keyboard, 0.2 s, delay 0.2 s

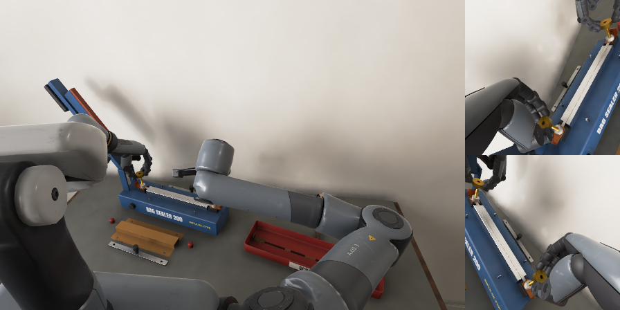R -66 534 629, -1 100 4, -5 -4 100, 18, tips 17 30 123, 25 65 124, 6 64 124, -13 42 57. L -301 532 724, -1 100 8, -73 5 -68, 18, tips 16 -29 123, 25 -63 125, 6 -63 124, -13 -42 57. Camera 673, -1 55 84, 100 2 0

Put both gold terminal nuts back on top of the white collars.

R> f3 s1 x15 L> f4 x15
